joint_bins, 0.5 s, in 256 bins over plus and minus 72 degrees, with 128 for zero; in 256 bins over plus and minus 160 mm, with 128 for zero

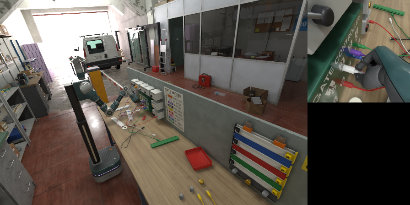R joints 22 6 -4 110 -24 -103 94, 571 -250 1015, 52 14 -84, 1 -99 -16, 0, tips 12 45 122, 21 50 125, 7 44 66, -10 43 58, -21 41 53. Torso joints 800. Base. Camera 11 -1770 1763, 39 81 -44, 87 -48 -11

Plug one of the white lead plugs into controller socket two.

132 130 128 136 129 118 124 41 128 119 129 126 139 128 128 127 132 128 127 131 128 128 130 127 129 128 128
